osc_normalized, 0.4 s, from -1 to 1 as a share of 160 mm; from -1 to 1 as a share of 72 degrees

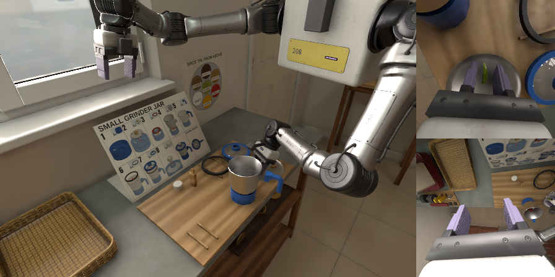R 642 -210 460, 21 1 -98, -94 -29 -20, 66. L 231 -61 35, 46 -8 -89, -17 -98 0, 32. Base. Camera 776 465 645, -44 -72 -53, -84 54 -3

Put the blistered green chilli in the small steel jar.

[0.000, 0.000, 0.000, 0.000, 0.000, 0.000, -0.39, -0.002, -0.003, -0.005, 0.000, 0.000, 0.000, 0.46, 0.000, 0.000, 0.000]
